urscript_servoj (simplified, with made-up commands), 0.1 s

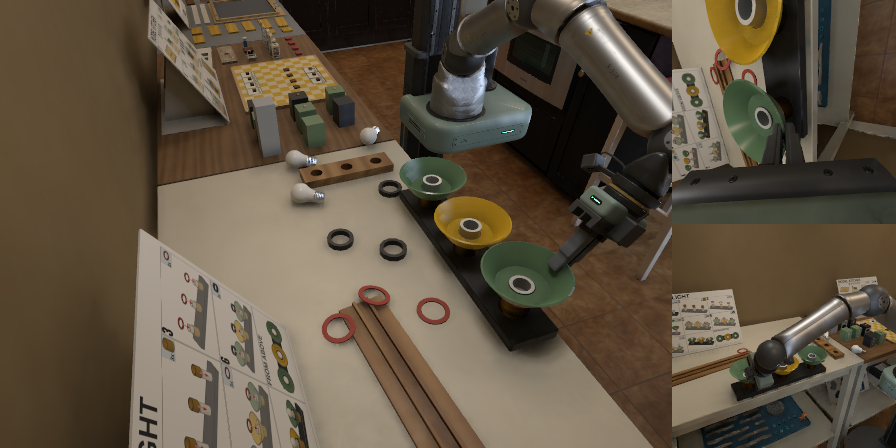R joints 15 52 18 62 -53 73 15, 703 -201 924, 1 -59 -81, 0 81 -59, 4. Torso joints 455. Base. Camera 1055 -657 1424, -73 21 -65, 30 95 -3
servoj([0.2600, 0.9135, 0.3064, 1.0869, -0.9247, 1.2679, 0.2636])
rq_move(246)
set_torso([0.455])
set_base([0.000, 0.000, 0.0000])

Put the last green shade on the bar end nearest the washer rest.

servoj([0.2578, 0.9179, 0.3020, 1.0933, -0.9282, 1.2589, 0.2725])
rq_move(255)
